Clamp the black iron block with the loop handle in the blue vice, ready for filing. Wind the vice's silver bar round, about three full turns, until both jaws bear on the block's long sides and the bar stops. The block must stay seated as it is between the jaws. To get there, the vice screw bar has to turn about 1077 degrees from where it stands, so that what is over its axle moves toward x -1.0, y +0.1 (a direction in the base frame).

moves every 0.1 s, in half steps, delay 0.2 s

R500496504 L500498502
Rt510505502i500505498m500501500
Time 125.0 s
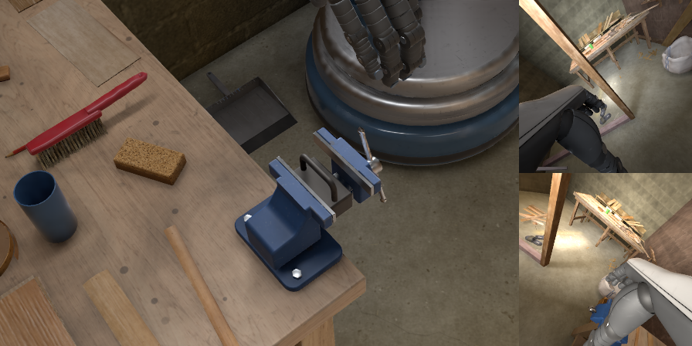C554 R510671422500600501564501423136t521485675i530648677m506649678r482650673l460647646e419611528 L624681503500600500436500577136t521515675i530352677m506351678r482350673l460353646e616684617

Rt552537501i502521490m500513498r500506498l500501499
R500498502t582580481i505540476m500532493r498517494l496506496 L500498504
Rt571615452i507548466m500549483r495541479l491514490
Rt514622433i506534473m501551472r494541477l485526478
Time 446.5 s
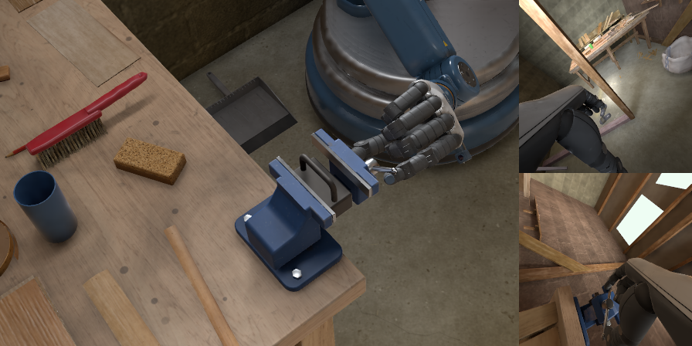C554 R514725404420499440540425448051t492520670i525622678m509562605r486557593l470555585e502681536 L624681503500600501436500577136t521516675i530352677m506351678r482350673l460353646e615683617

Rt532480502
R486494501470500485500t526481502
Rt529480502
R488492501470500483500t526480502i477520493
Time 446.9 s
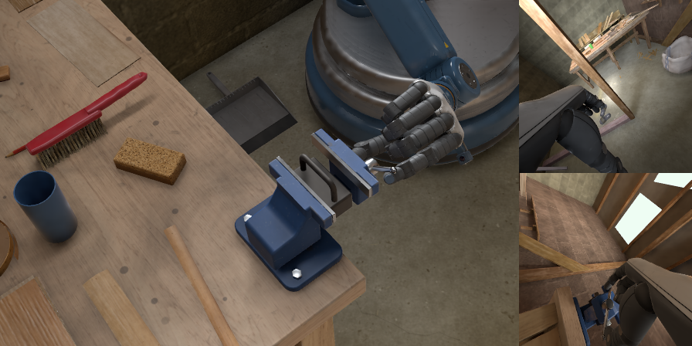C554 R514725404420499439540424449051t492520670i525622678m509562605r486557593l470555585e503681536 L624681503500600500436500577136t521516675i530352677m506351678r482350673l460353646e615683617

Rt529479503
R488494501468500483500t532480503
Rt531479503
Rt532479503
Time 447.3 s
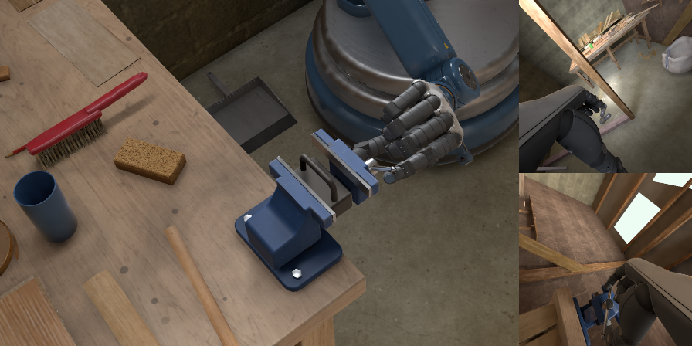C554 R514725404421499439539423450051t492520670i525622678m509562605r486557593l470555585e503681535 L624681503500600501436500577136t521516675i530352677m506351678r482350673l460353646e615683617

R488494501470500485500t530479502
Rt527480502
R486494501t530480502
R486494501470502487500t526480502
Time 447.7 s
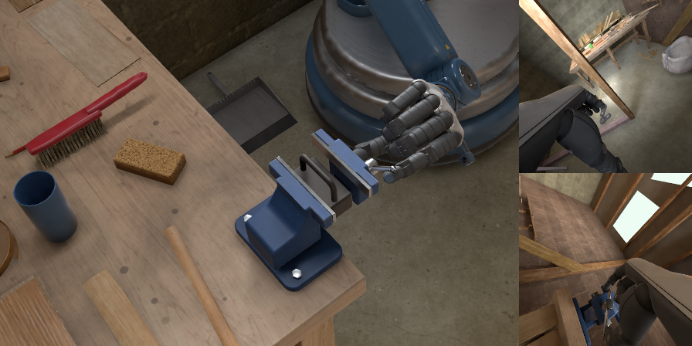C554 R514725404421500439538421451051t492520670i525621678m509562605r486557593l470555585e503681535 L624681503500600500436500577136t521516675i530352677m506351678r482350673l460353646e615683617

Rt529479502
Rt526480502
Rt529480502
Rt532480502
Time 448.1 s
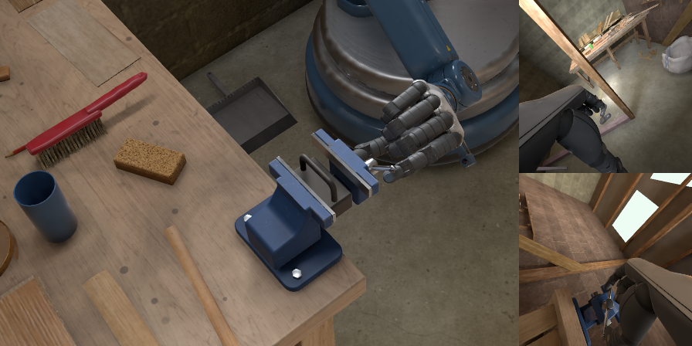C554 R514725404420499440538421452051t492519670i525621678m509562605r486557593l470555585e504681534 L624681503500600501436500577136t521516675i530352677m506351678r482350673l460353646e615683617

R488494501470498485500t530480503i477520494
Rt531480503
R488494501470500483500
Rt527480502
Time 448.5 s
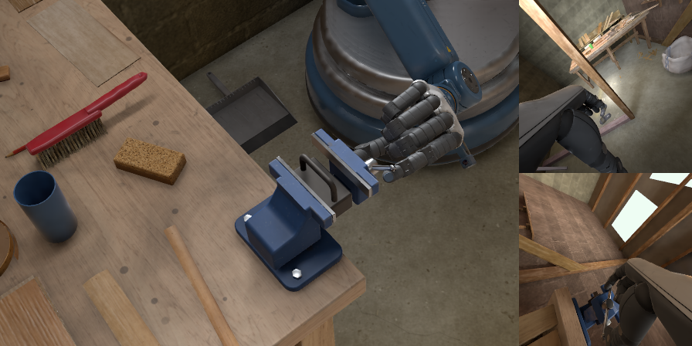C554 R514725404420499440537420452051t492519670i525622679m509562605r486557593l470555585e504681534 L624681503500600500436500577136t521516675i530352677m506351678r482350673l460353646e615683617

R486492501470500485500t531480502
Rt527480502i477519492
R486492501470500483500t531480502
Rt525480502
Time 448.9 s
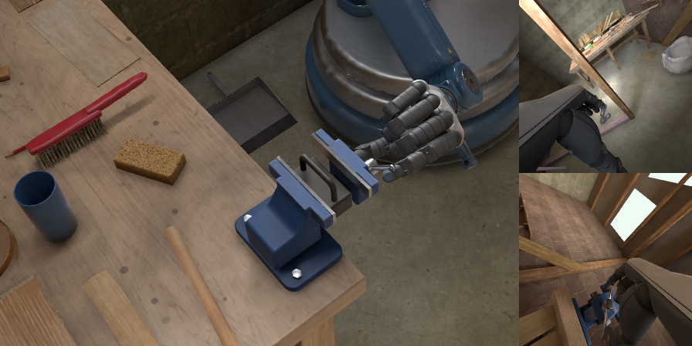C554 R514725404420499440537420453051t492520670i525622679m509562605r486557593l470555585e505681534 L624681503500600501436500577136t521516675i530352677m506351678r482350673l460353646e615683617

R488494501470500483500t528480502i478519493
R488494501468500485500t531480502
R486494501468500485500t526481502
R486494501t532480502
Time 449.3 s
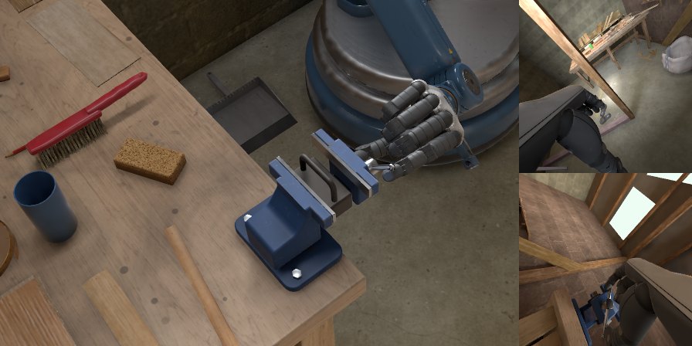C554 R514725403420499439535418455051t492519670i525621678m509562605r486557593l470555585e505681533 L624681503500600500436500577136t521516675i530352677m506351678r482350673l460353646e615683617

R486494501470502485500t527481502
R486494501468502485500t531480503
Rt527481503
R486494501470502483500t530480503i478521494
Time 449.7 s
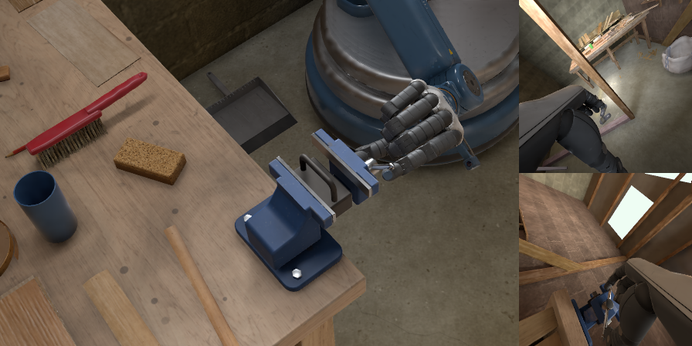C554 R514725403421499439535417456051t492519670i525621678m509562605r486557593l470555585e506681533 L624681503500600501436500577136t521516675i530352677m506351678r482350673l460353646e615683617

R486494503t526481502i477521493
R486494501470502485500t531481502
R486494501468500485500t530481502
Rt526481502
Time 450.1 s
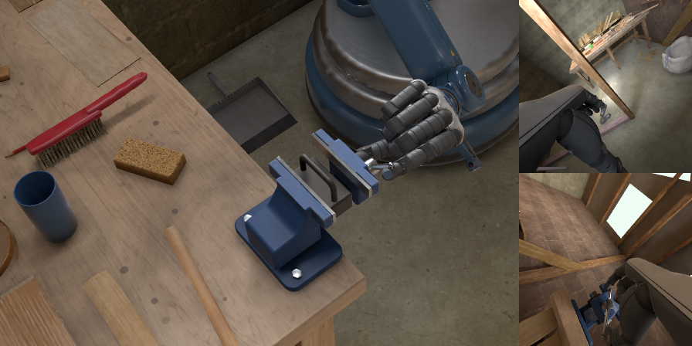C554 R514725403420499439534416457051t492519670i525621678m509562605r486557593l470555585e506681532 L624681503500600500436500577136t521516675i530352677m506351678r482350673l460353646e615683617

R486494501470502485500t533481503i477521493
Rt533480503
R486494501468502487500t528481502i477522493
R486494501468502485500t526481502
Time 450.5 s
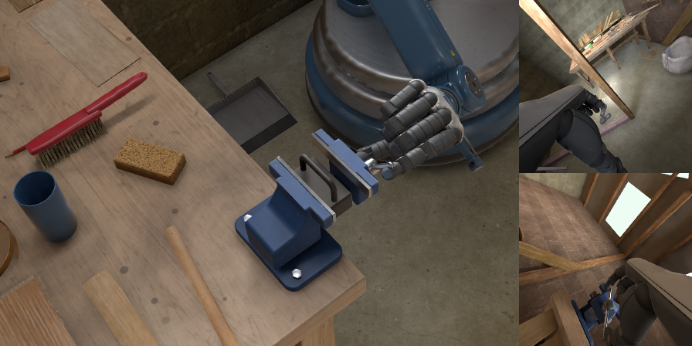C554 R514725403421500439532415458051t491519670i525621678m509562605r486557593l470555585e507681532 L624681503500600500436500577136t521516675i530352677m506351678r482350673l460353646e615683617

Rt533480502
Rt528480502
R486494501470502485500t526481502
R486494501468502485500t532480503
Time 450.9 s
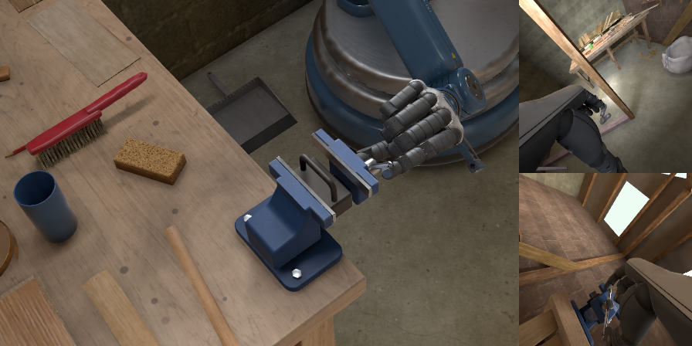C554 R514725403421499439532414459051t492519670i525621678m509562605r486557593l470555585e507681531 L624681503500600500436500577136t521516675i530352677m506351678r482350673l460353646e615683617

hold
R488492501470502485500t530479503
R486494501470502485500t527480502
R486494501t532480502i477522493
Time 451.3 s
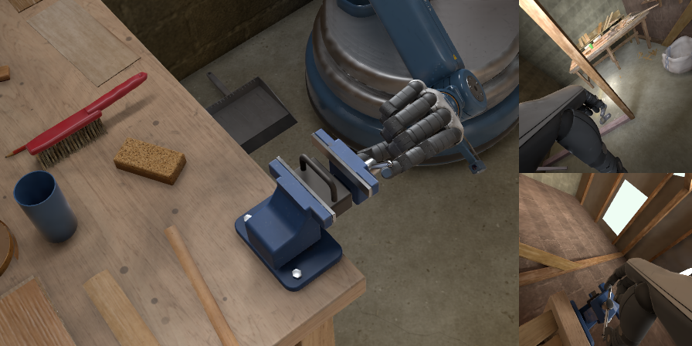C554 R514724403421500439531413461051t491519670i525621678m509562605r486557593l470555585e508681531 L624681503500600500436500577136t521516675i530352677m506351678r482350673l460353646e615683617

R486494501468502487500t530480502
Rt527480502
Rt530480503
R486494501470502487500t528480503
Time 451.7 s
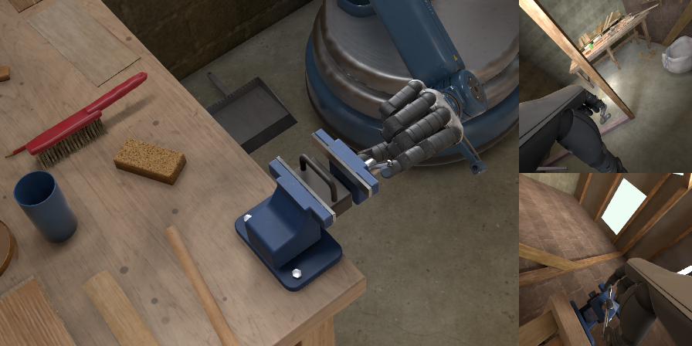C554 R514724403421499439530412462051t491520670i525621679m509562605r486557593l470555585e509681530 L624681503500600500436500577136t521516675i530352677m506351678r482350673l460353646e615683617

Rt531480503
R486492501470502485500t530480502
Rt527480502
R486494501468502487500t526480502
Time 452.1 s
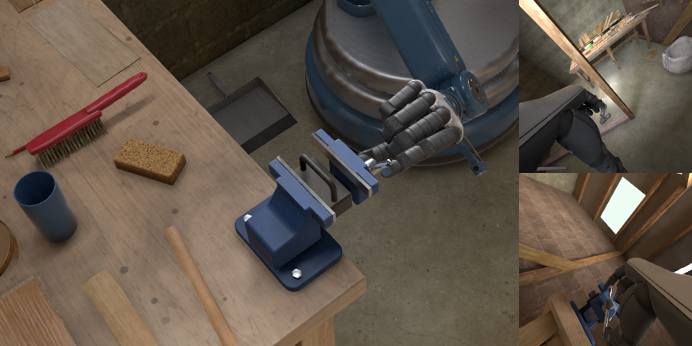C554 R514724403421499439529412463051t491519671i525621679m509562605r486557593l470555585e509681530 L624681503500600500436500577136t521516675i530352677m506351678r482350673l460353646e615683617

Rt532479503
R486494501470502485500t527480502
R486494501t533480503
Rt531479502
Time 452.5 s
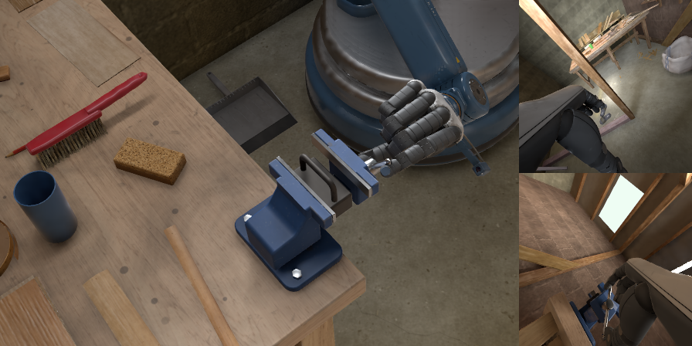C554 R514724403421500439528411464051t491519671i525621679m509562605r486557593l470555585e510681529 L624681503500600500436500577136t521516675i530352677m506351678r482350673l460353646e615683617

R486494501468504487500t528480502
Rt527480502
R486494501470502487500t532480502
R486494501470502487500t533479503
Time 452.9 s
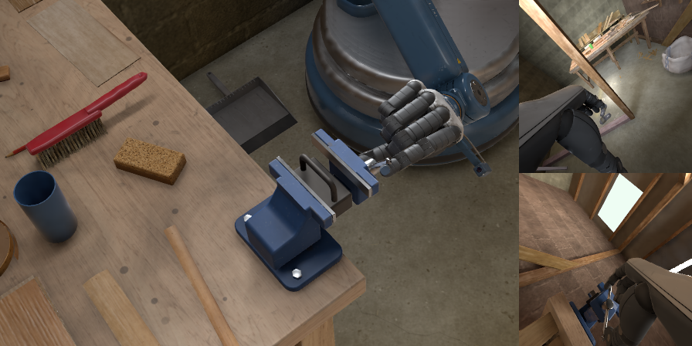C554 R514724403420500439527410465051t491520670i525621679m509562605r486557593l470555585e511681529 L624681503500600500436500577136t521516675i530352677m506351678r482350673l460353646e615683617

Rt531479502
R486492501468504487500t533479502
Rt531479502i477521492
Rt533479503
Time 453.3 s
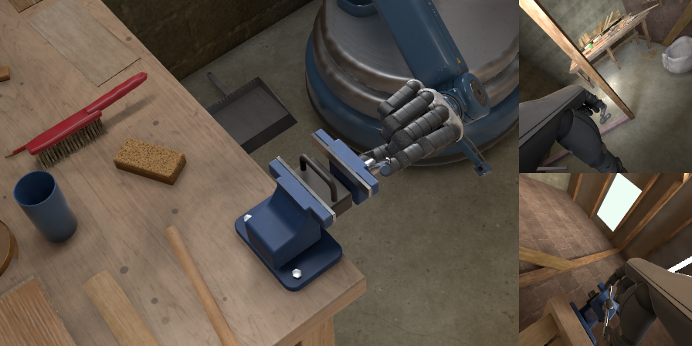C554 R514724403421500439526410466050t491520670i525622679m509562605r486557593l470555585e511681529 L624681503500600500436500577136t521516675i530352677m506351678r482350673l460353646e615683617

R486494501470504487500t531480502
R486494501468504487500t533480503
Rt531479503
R486494503470504487500t533479503
